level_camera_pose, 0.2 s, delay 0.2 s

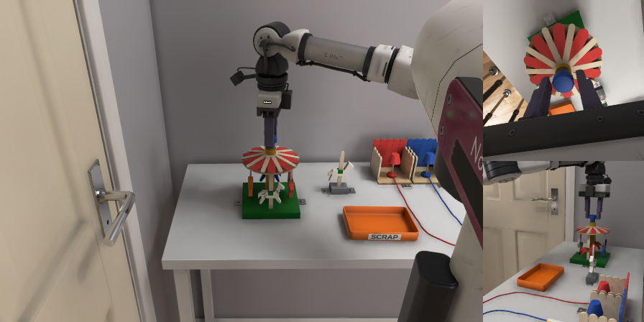R 60 398 841, 0 100 0, 22 0 98, 37. Camera 1383, -1 48 88, 100 2 0
R515599460500600500522500598037

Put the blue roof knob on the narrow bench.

R515599460500600500589500545037
